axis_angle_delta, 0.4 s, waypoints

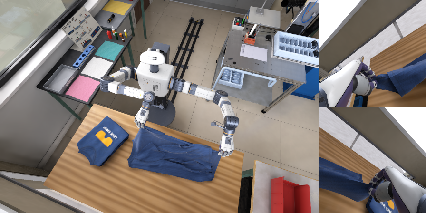R 516 81 258, 25 -3 -97, 96 -10 26, 0, tips 16 42 123, 21 57 126, 4 57 125, -12 52 122, -28 54 109. L 524 626 257, 25 4 -97, -95 -15 -26, 0, tips 16 -44 122, 21 -58 125, 4 -57 124, -12 -54 122, -28 -56 109. Base. Camera 879 338 1333, -45 -16 -88, -32 95 -1

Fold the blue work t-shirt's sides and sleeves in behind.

right position: 0.0 0.0 2.9; rotation: -0.21 -0.46 -0.86 0.1; gripper: 0.0; thumb: 0.0 1.2 -0.5; index: 0.0 -1.0 -0.3; middle: 0.0 -0.4 -0.2; ring: 0.0 0.0 0.0; little: 0.0 0.0 0.0
left position: -0.1 0.0 2.9; gripper: 0.0; thumb: 0.0 -0.9 -0.4; index: -0.1 0.8 -0.2; middle: 0.0 0.2 -0.1; ring: 0.0 0.0 0.0; little: 0.0 0.0 0.0
base: 0.0 0.0 0.0
